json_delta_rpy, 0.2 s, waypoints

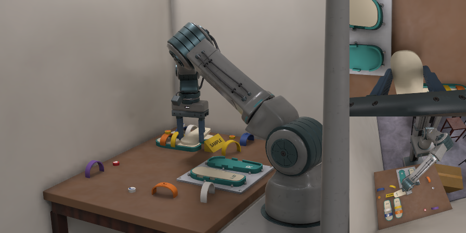R 563 -344 85, 0 0 -100, 99 17 0, 60. Base. Camera -406 1165 665, 54 -79 -27, -83 -55 -5

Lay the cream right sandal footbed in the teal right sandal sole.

{"arm": {"position": {"x": -18.0, "y": 0.0, "z": 0.0}, "rotation": {"roll": 0.0, "pitch": 0.0, "yaw": -17.8}, "grip": 0.46}, "base": {"forward": 0.4, "left": 0.0, "turn_left": 0.0}}
